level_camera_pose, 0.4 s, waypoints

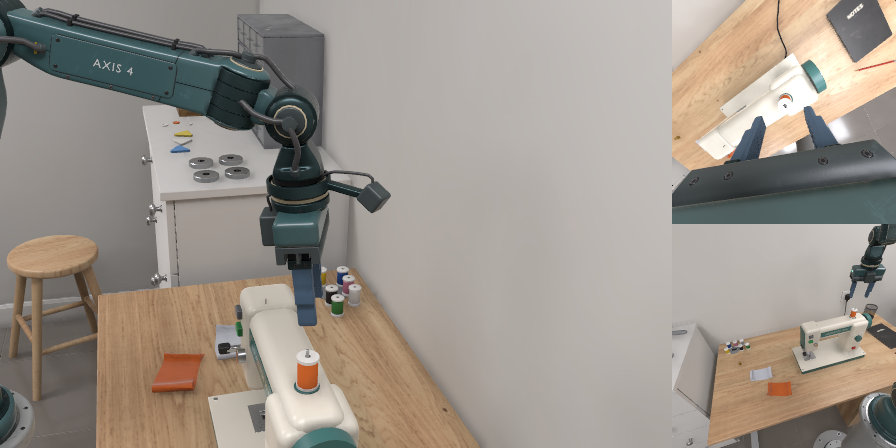R -16 407 717, 11 99 -1, -8 0 -100, 54. Camera 784, 1 40 92, 100 -3 0
R496602429511599499492500400054

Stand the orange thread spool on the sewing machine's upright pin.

done
